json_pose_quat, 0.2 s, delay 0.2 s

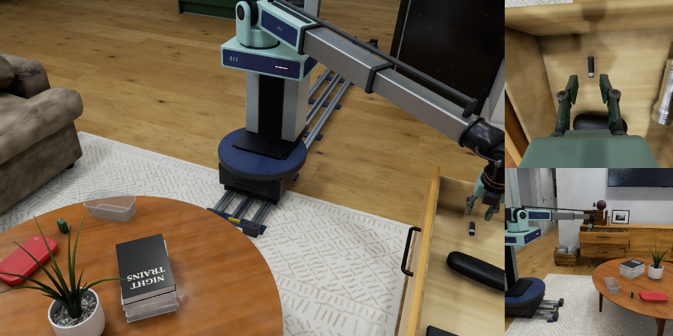R 542 868 596, -26 0 -97, 1 100 0, 37. Camera 1545 657 1333, -74 -34 -59, -42 91 1
{"arm": {"position": [0.542, 0.868, 0.596], "rotation": [0.129, -0.004, -0.992, 0.000], "gripper": 0.037}}

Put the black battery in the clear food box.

{"arm": {"position": [0.540, 0.871, 0.573], "rotation": [0.129, 0.000, -0.992, 0.001], "gripper": 0.033}}
